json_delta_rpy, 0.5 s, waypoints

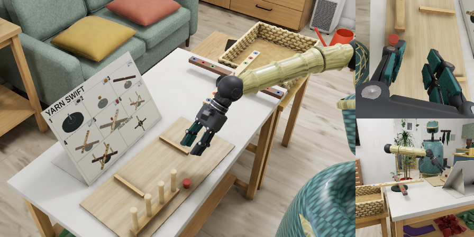R 590 58 114, -4 65 -76, 100 5 -1, 42. Base. Camera -99 581 1051, 61 -41 -68, -55 -83 1

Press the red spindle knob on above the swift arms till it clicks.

{"arm": {"position": {"x": -65.3, "y": 70.4, "z": -10.6}, "rotation": {"roll": -0.4, "pitch": 0.2, "yaw": -2.8}}, "base": {"forward": 0.1, "left": 0.0, "turn_left": 0.0}}
